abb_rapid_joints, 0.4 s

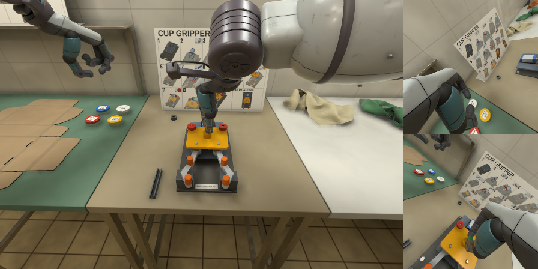R joints 149 37 -102 121 70 -73 78, 690 -5 112, 0 -2 -100, 98 17 0, 1, tips 21 43 152, 24 71 155, 9 56 79. L joints -21 121 66 92 106 -58 1, 823 337 195, 0 0 -100, -87 50 0, 8, tips 24 -38 133, 26 -78 136, 8 -54 93. Torso joints 278. Base. Camera 265 2 391, 80 2 -60, 2 -100 0
T_ROB_R: MoveAbsJ [148.9,36.7,-102.3,120.6,69.9,-73.3,78.4], vmax, fine, tool0;
T_ROB_R: g_MoveTo 0.5;
T_ROB_R: Set_thumb [21.3,42.6,152.4];
T_ROB_R: Set_index [24.2,71.3,154.7];
T_ROB_R: Set_middle [8.8,55.7,79.1];
T_ROB_L: MoveAbsJ [-20.7,120.9,66.3,92.3,106.0,-57.6,0.6], vmax, fine, tool0;
T_ROB_L: g_MoveTo 7.5;
T_ROB_L: Set_thumb [23.9,-38.2,133.2];
T_ROB_L: Set_index [26.1,-78.1,135.6];
T_ROB_L: Set_middle [8.2,-54.2,92.9];
Set_torso [277.7];
Set_base [0.0,0.0,0.0];

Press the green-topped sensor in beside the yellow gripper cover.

T_ROB_R: MoveAbsJ [148.5,36.7,-102.4,120.7,69.4,-73.3,78.6], vmax, fine, tool0;
T_ROB_R: g_MoveTo 0.0;
T_ROB_R: Set_thumb [25.5,63.5,145.5];
T_ROB_R: Set_index [27.8,50.3,146.7];
T_ROB_R: Set_middle [8.8,55.7,79.2];
T_ROB_L: g_MoveTo 7.4;
T_ROB_L: Set_thumb [23.8,-38.1,133.5];
T_ROB_L: Set_index [26.1,-78.3,135.5];
T_ROB_L: Set_middle [8.2,-54.3,93.1];
